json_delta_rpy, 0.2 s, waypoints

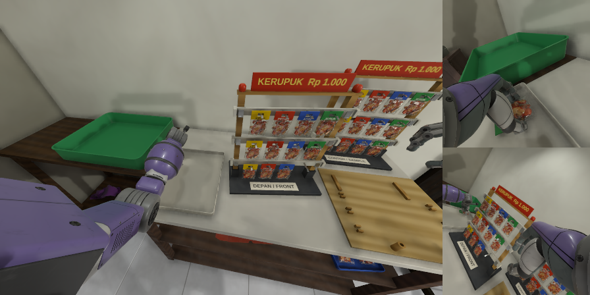R 615 -242 1043, 23 36 -91, 48 77 42, 30, tips 15 24 124, 21 69 125, 3 69 125, -12 70 121. L 546 546 741, 28 7 -96, 23 -97 -1, 49, tips 15 -15 124, 24 -78 125, 6 -79 125, -10 -40 63. Base. Head 29 40. Camera 175 41 1271, 67 37 -64, 49 -87 0

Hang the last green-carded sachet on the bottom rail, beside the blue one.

{"right": {"position": {"x": 0.3, "y": 0.1, "z": -0.1}, "rotation": {"roll": -0.2, "pitch": 0.1, "yaw": 0.5}, "grip": 0.32, "thumb": {"thumb_x": -0.1, "thumb_y": -0.8, "thumb_z": 0.0}, "index": {"index_x": 0.0, "index_y": 1.7, "index_z": -0.2}, "middle": {"middle_x": 0.0, "middle_y": 0.1, "middle_z": 0.1}, "ring": {"ring_x": -0.5, "ring_y": -0.1, "ring_z": 0.5}}, "left": {"position": {"x": 0.0, "y": 0.0, "z": 20.0}, "rotation": {"roll": -0.3, "pitch": 0.0, "yaw": 0.0}, "grip": 0.36, "thumb": {"thumb_x": 0.5, "thumb_y": -3.8, "thumb_z": -0.7}, "index": {"index_x": 0.2, "index_y": 2.8, "index_z": -0.7}, "middle": {"middle_x": 0.0, "middle_y": 2.7, "middle_z": 0.3}, "ring": {"ring_x": 0.0, "ring_y": -0.5, "ring_z": -1.8}}, "base": {"forward": 0.2, "left": -0.4, "turn_left": 0.0}, "head": {"pan": 0.9, "tilt": -0.3}}
